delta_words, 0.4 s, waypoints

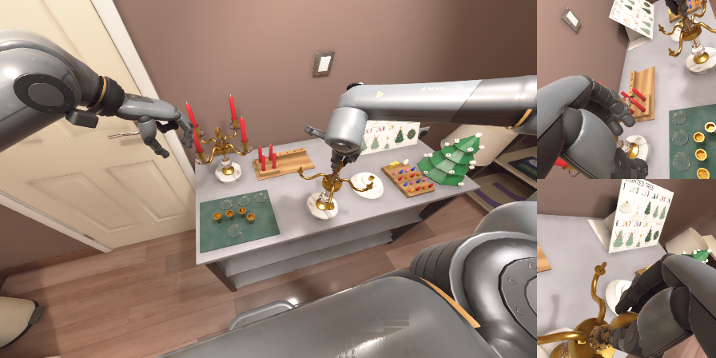R 227 416 411, 2 100 2, 70 -3 71, 17, tips 17 29 124, 25 62 124, 6 64 125, -14 43 57. L -223 279 336, 0 100 2, -71 1 -70, 39, tips 17 -19 124, 26 -75 125, 6 -75 125, -13 -40 67. Base. Head -16 50. Camera 689, 0 77 64, 100 0 0

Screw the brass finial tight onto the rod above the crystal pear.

R right 1 down 1 near 1 close 15t501516495i499493498m500491497r500500500 L right 0 open 1t500500500i500500500m500500500r500500500 B500500500 E500500
